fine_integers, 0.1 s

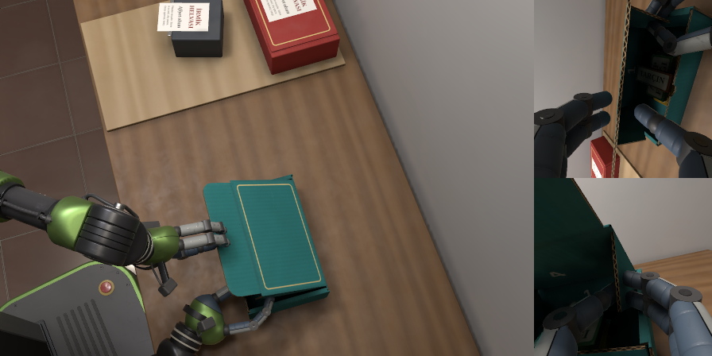R 514 -218 101, 99 -12 2, -11 -98 -15, 0, tips 0 -7 145, 12 7 145, -12 8 145. L 473 -104 197, 80 -16 -57, -56 12 -82, 23, tips 0 21 146, 12 -20 147, -12 -20 147. Base. Camera 433 -381 1208, 16 31 -94, 89 -46 0
51420,-21837,10088,-21610,2945,-22258,0,0,-734,14479,1152,741,14509,-1151,806,14489,47347,-10432,19698,-14949,18334,-9525,2346,0,2070,14571,1152,-1962,14669,-1151,-2011,14653,0,0,0

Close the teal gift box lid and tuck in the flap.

51453,-21824,10077,-21565,2939,-22277,0,0,599,13798,1152,-86,14228,-1151,60,14260,47875,-10594,19321,-14946,18355,-9548,2399,0,2077,14569,1152,-1926,14600,-1152,-2000,14625,15,7,1
